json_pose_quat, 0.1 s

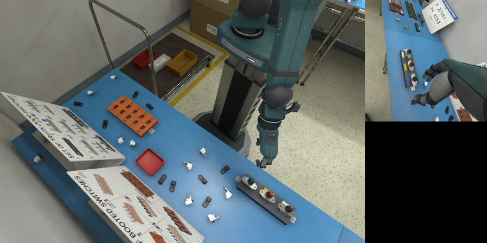R 400 360 196, -12 -13 -98, 69 70 -18, 48, tips 15 15 125, 24 78 126, 6 78 125. Base. Camera 812 384 870, -38 -37 -85, -72 69 2
{"arm": {"position": [0.400, 0.360, 0.196], "rotation": [0.030, -0.375, -0.923, 0.084], "gripper": 0.048, "thumb": [0.015, 0.015, 0.125], "index": [0.024, 0.078, 0.126], "middle": [0.006, 0.078, 0.125]}, "base": [0.000, 0.000, 0.000]}

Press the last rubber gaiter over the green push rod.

{"arm": {"position": [0.396, 0.356, 0.203], "rotation": [0.041, -0.383, -0.918, 0.095]}}
